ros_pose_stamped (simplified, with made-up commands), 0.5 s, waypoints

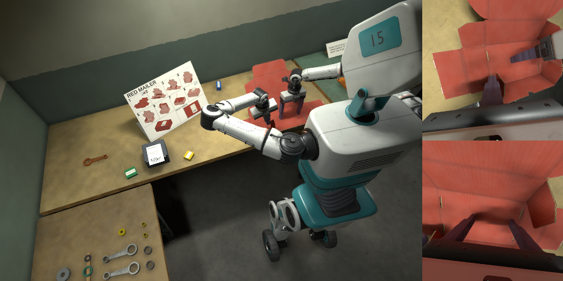R 493 -13 816, -11 -1 -99, 8 -100 0, 99. L 434 144 863, 13 -31 -94, 5 -95 32, 0. Base. Camera -380 553 1895, 60 -6 -80, -20 -98 -7
right_pose: {position: {x: 0.4932, y: -0.0135, z: 0.8158}, orientation: {x: 0.998, y: 0.042, z: -0.054, w: 0.002}}
right_gripper: {position: 0.0994}
left_pose: {position: {x: 0.4338, y: 0.1437, z: 0.8631}, orientation: {x: 0.985, y: 0.035, z: 0.061, w: 0.160}}
left_gripper: {position: 0.0000}
base: {forward: 0.0000, left: 0.0000, turn_left: 0.000}

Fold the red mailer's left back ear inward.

right_pose: {position: {x: 0.4915, y: -0.0152, z: 0.8020}, orientation: {x: 0.997, y: 0.043, z: -0.061, w: 0.005}}
right_gripper: {position: 0.0997}
left_pose: {position: {x: 0.5170, y: 0.2272, z: 0.8583}, orientation: {x: 0.995, y: 0.042, z: 0.080, w: 0.030}}
base: {forward: 0.0001, left: 0.0000, turn_left: 0.000}
